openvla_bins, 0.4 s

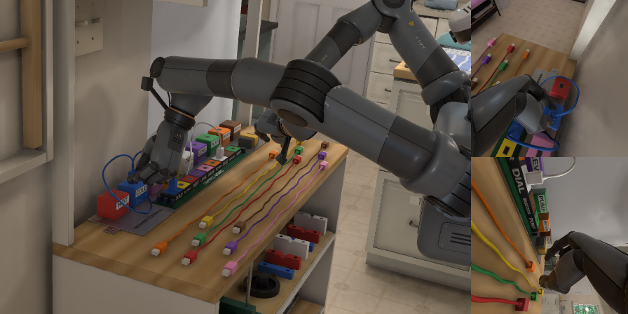R 101 -43 1764, 23 37 90, -78 -48 40, 18, tips 17 23 123, 26 70 125, 6 44 75, -13 40 67. L -203 41 1425, -66 56 50, -18 -77 62, 0, tips 7 -32 122, 24 -51 123, 6 -45 63, -14 -43 56. Base. Camera 607, 8 -94 -34

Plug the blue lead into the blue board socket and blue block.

128 128 128 128 128 128 47 128 128 128 128 128 128 128 128 128 128 128 128 125 130 130 121 127 130 0 125 130 129 128 130 127 128 128 128 128 128 128 128 128 128
